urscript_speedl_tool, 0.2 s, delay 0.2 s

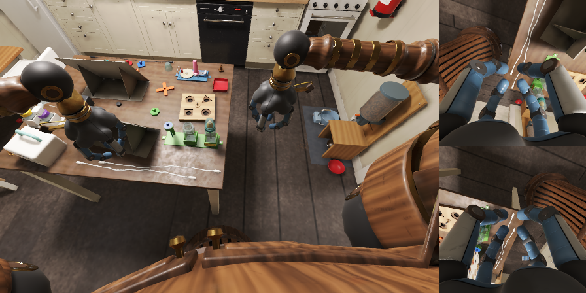R 168 561 422, 0 100 0, -55 0 -84, 32, tips 0 -26 179, 25 0 179, 0 25 179, -25 0 179. L -360 560 312, -1 100 -1, -84 0 55, 32, tips 0 26 178, 25 0 179, 0 -25 179, -25 0 179. Base. Head -12 60. Camera 936, 0 87 50, 100 0 0

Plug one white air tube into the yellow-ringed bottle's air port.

speedl(in_tool([0.000, 0.002, -0.001, 0.01, 0.01, 0.00]), a=5) # right
rq_move(213) # right
set_thumb([0.000, 0.000, 0.000]) # right
set_index([0.000, 0.000, 0.000]) # right
set_middle([0.000, 0.000, 0.000]) # right
set_ring([0.000, 0.000, 0.000]) # right
speedl(in_tool([0.002, 0.000, 0.000, 0.01, -0.01, 0.00]), a=5) # left
rq_move(213) # left
set_thumb([0.000, 0.000, 0.000]) # left
set_index([0.000, 0.000, 0.000]) # left
set_middle([0.000, 0.000, 0.000]) # left
set_ring([0.000, 0.000, 0.000]) # left
set_base([0.023, 0.200, -0.13])
set_head([0.00, 0.00])
